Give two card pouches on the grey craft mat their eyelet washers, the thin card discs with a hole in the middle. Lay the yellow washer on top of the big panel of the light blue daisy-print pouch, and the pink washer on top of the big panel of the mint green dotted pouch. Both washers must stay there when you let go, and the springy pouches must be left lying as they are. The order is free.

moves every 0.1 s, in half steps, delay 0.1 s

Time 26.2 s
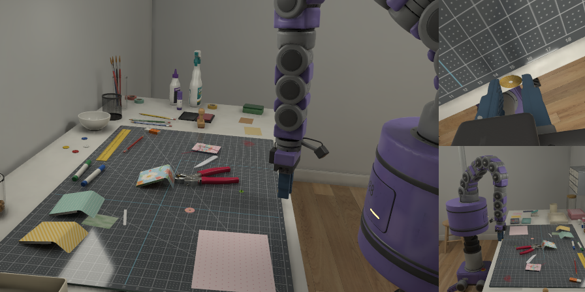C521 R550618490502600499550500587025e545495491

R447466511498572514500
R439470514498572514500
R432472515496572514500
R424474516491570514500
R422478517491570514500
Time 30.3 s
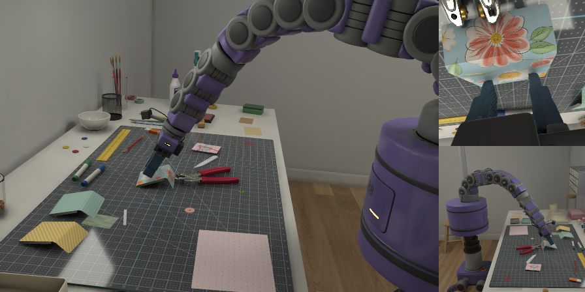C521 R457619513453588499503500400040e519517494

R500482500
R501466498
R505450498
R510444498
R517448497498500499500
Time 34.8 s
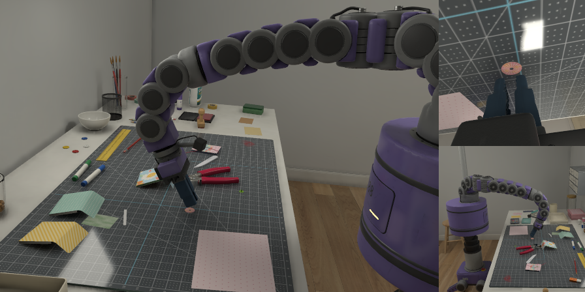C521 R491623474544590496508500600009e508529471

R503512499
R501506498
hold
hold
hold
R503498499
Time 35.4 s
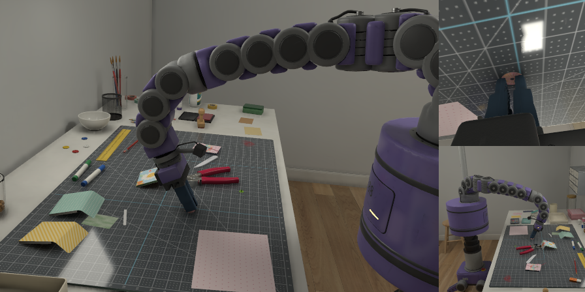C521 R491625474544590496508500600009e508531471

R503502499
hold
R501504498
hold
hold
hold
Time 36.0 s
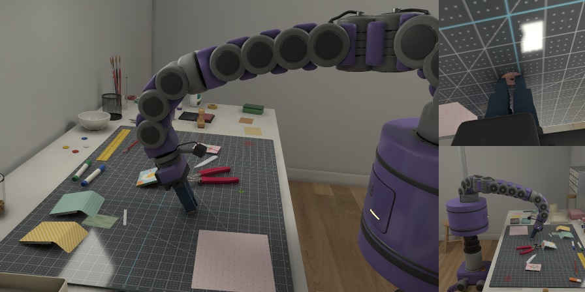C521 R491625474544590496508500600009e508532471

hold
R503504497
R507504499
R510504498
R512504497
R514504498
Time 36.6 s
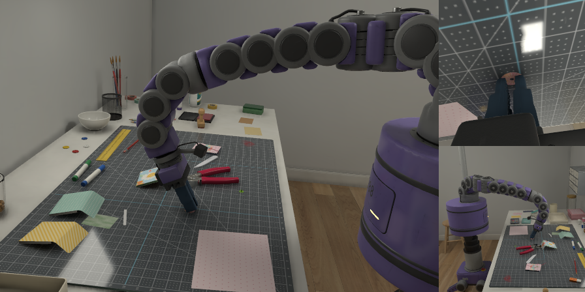C521 R492625474543590497508500600009e508530471

R514504498
R514504498
R514502498
R514502498
R512504497
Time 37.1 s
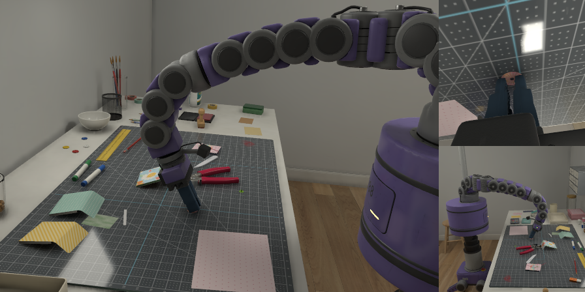C521 R494625474543590497508500600009e509529471

R512504497
R512504497
R514504498
R514504498
R512504497
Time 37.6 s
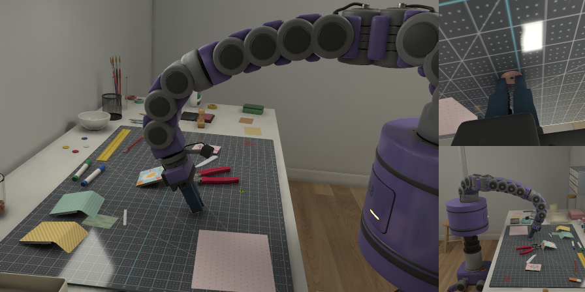C521 R496625474543590497508500600009e510527471

R512504497
R512504497
R514502498
R514502498
R514504498
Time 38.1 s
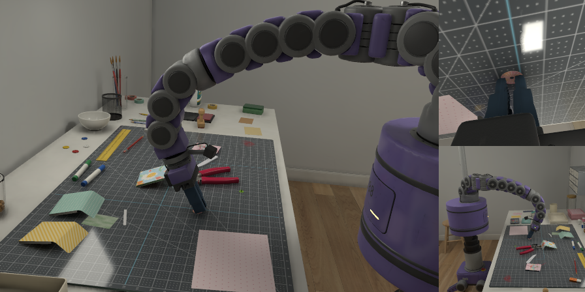C521 R497625474543590496508500600009e510526471

R514504498
R512502497
R512502499
R510502498
R510502498
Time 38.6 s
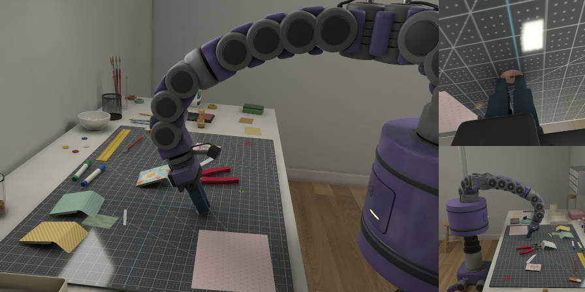C521 R500625473544590496508500600009e511524471

R510502498
R512502499
R512504497
R512502497
R514502498
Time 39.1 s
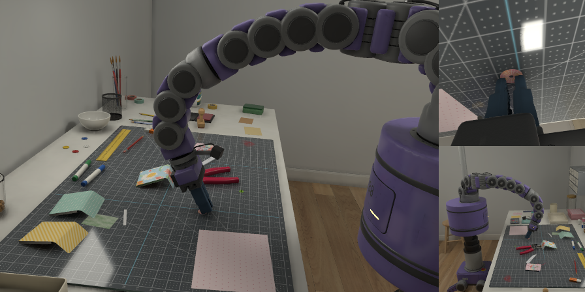C521 R501625473543590497508500600009e511523471

R514504498
R512504497
R512502497
R512502497
R510502498
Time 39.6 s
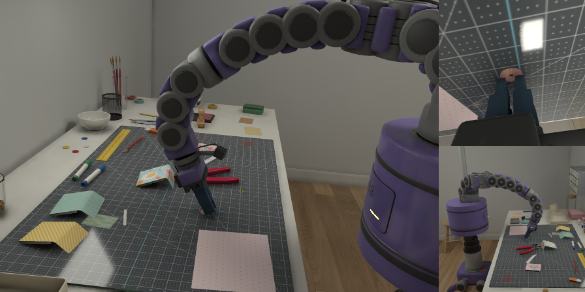C521 R503625473544590497508500600009e512522470

hold
hold
hold
R503496499
R500492500
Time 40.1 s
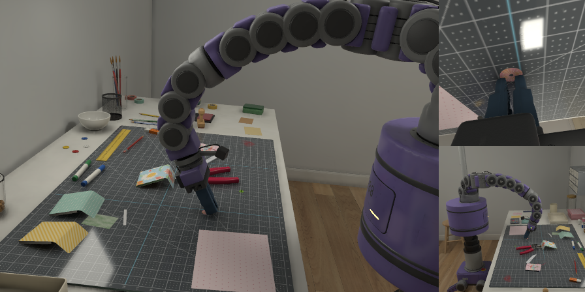C521 R505625473544590496508500600009e512522470

R491492500
R486494502
R488500501
R498506499
hold
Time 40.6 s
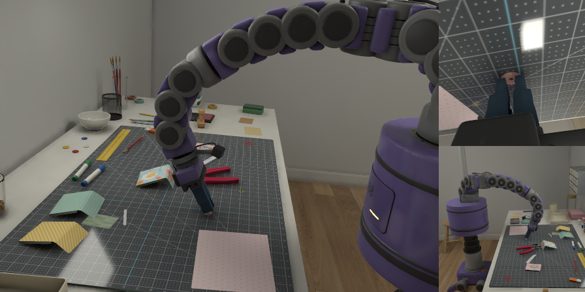C521 R502625474544590496508500600009e511523471

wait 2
R505502498
hold
R507504499
R510504498
R512504497
R514504498
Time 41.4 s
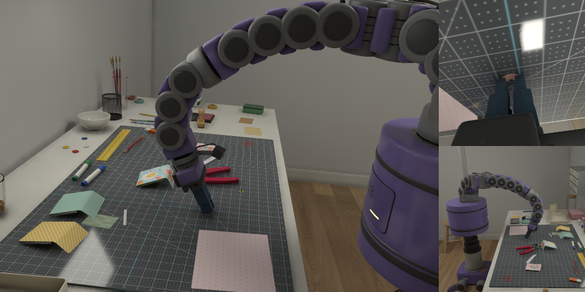C521 R503625473543590496508500600009e512523471

R514504498
R514504498
R512504497
R512502497
R512502499
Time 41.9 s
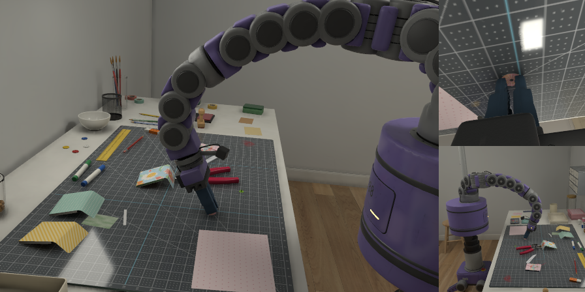C521 R505625473544590496508500600009e512522470

R512502499
R512502499
R514502498
R514502498
R514502498
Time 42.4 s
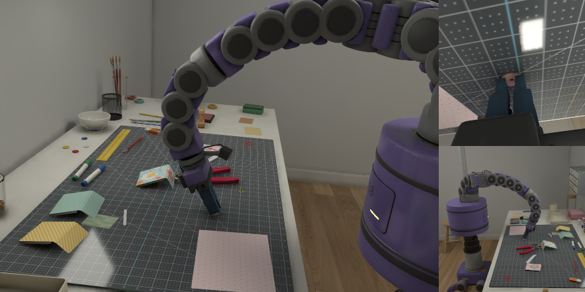C521 R507625473543590497508500600009e513520470

R512504497
R512502497
R512502497
R510504498
R510504498
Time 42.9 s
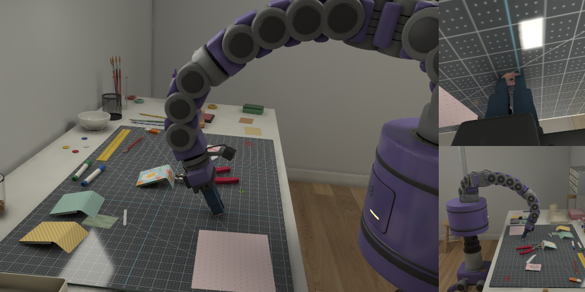C521 R509625473544590496508500600009e513520469

R512504499
R512504497
R511502496
R512504497
R512504497
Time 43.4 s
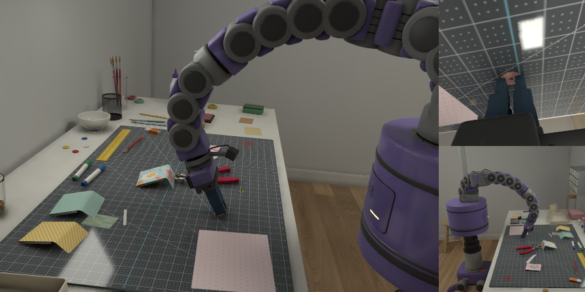C521 R510625473543590496508500600009e514519469

R512502497
R514502498
R514502498
R514504498
R512504497
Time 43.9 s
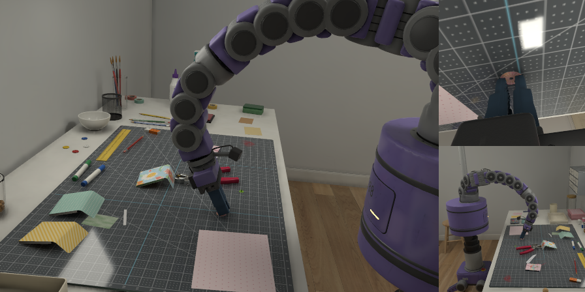C521 R512625473543590496508500600009e514518468

R512502497
R512502499
R512502499
R510502498
R510502498
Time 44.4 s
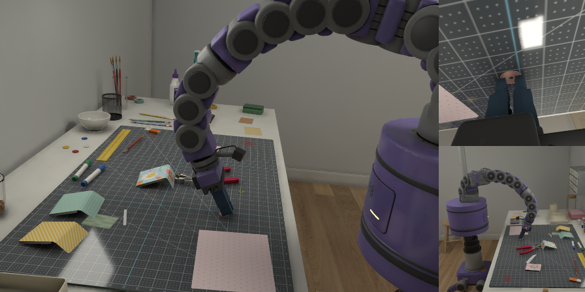C521 R514625472544590496508500600009e515517467

hold
hold
hold
R504496500
R503492499
R498490499
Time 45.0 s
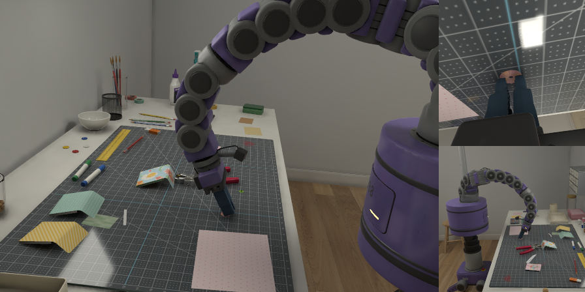C521 R515625472544590496508500600009e515517467

R495494497
R496502498
R500506500
hold
R501500498
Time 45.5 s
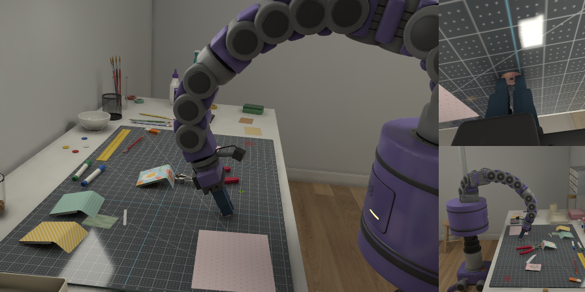C521 R514625472544590496508500600009e515517468

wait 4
R503502499
R505502498
R507502499
R510502498
R512502497
R512502497
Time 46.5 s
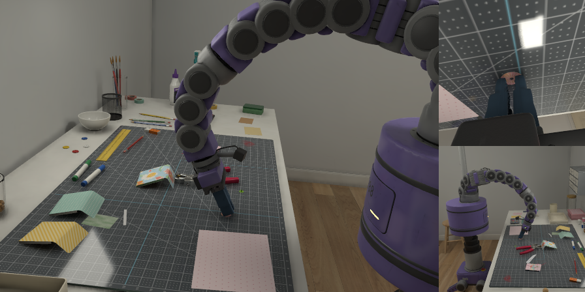C521 R515625472544590496508500600009e515517467

R514504498
R514504498
R514502498
R514502498
R512502497
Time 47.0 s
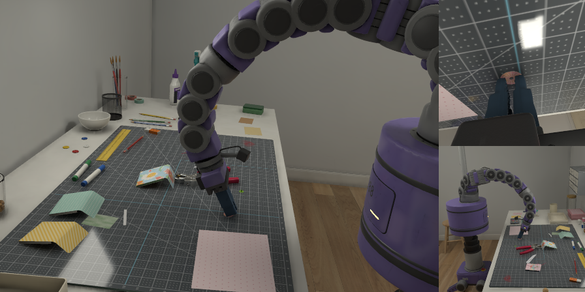C521 R517625472543590497508500600009e516516466

R512502497
R512502497
R512502499
R512502499
R512502499
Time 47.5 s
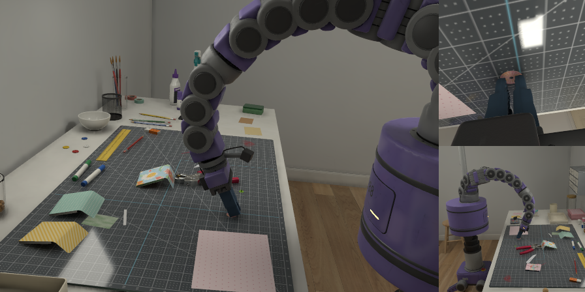C521 R519625472544590496508500600009e516515466

R512502497
R510502498
R512502499
R512502499
R512502497
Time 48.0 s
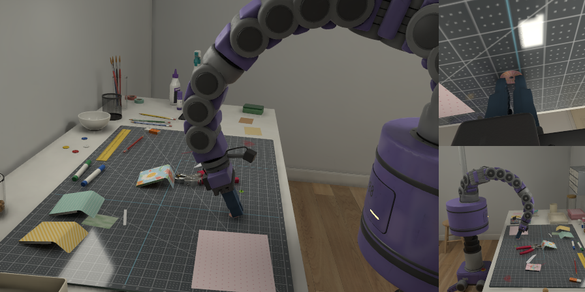C521 R521625472544590496508500600009e517515465

R512502497
R513502500
R513502500
R512502499
R512502499
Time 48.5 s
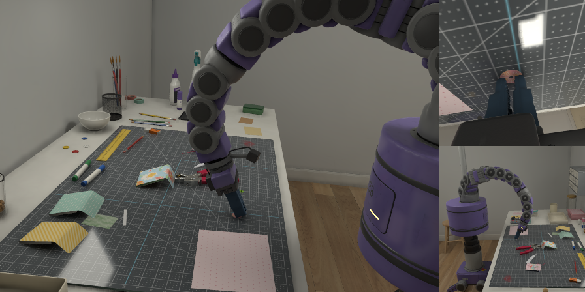C521 R523625472543590496508500600009e517514464

R512502497
R512502497
R512502497
R512502499
R512502499
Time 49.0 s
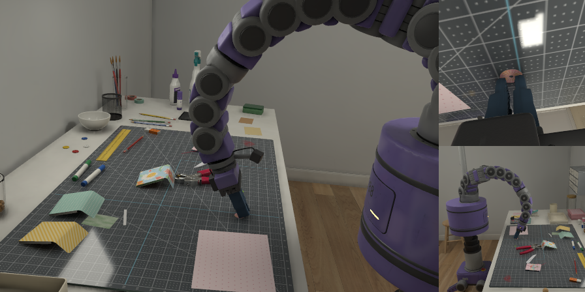C521 R525625472543590496508500600009e517514463

R512502499
R512502497
R512504497
R512502499
R512502499
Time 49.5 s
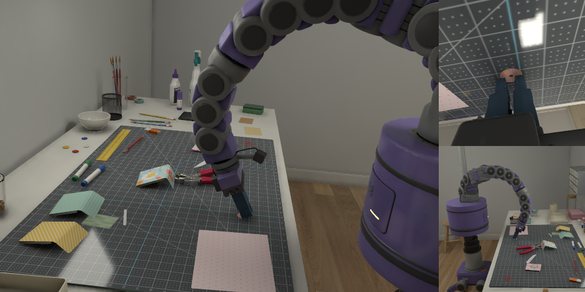C521 R526625471543590497508500600009e518513463

R512504499
R512502497
R512502497
R512502499
R512502499
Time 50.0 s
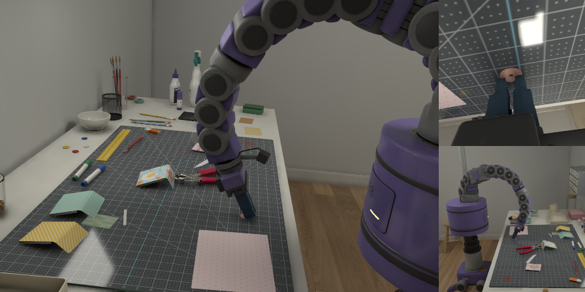C521 R529625471543590497508500600009e518513462

R512502499
R512502499
R512502499
R510502498
hold
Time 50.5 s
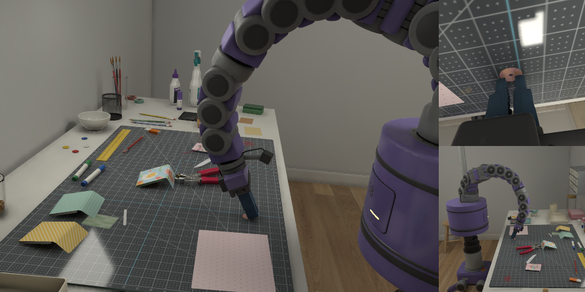C521 R530625471543590496508500600009e518512461

hold
R505496498
R504490500
R495490502
R488494503
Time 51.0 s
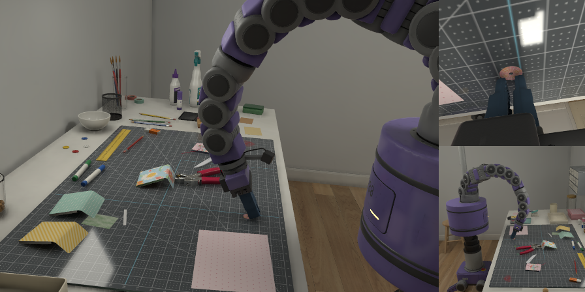C521 R531625471544590496508500600009e519512461

R490502502
R496506498
R499504497
hold
hold
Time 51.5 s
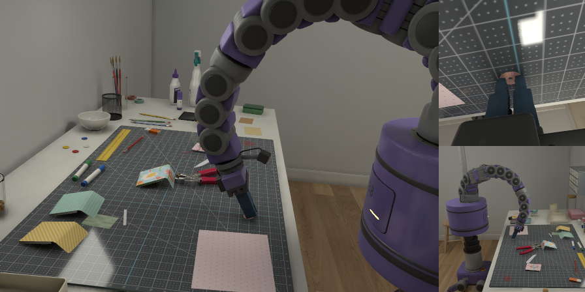C521 R529625471544590496508500600009e518513462

hold
R501502498
hold
R505502498
R508502497
R511502496
R512502497
R514502498
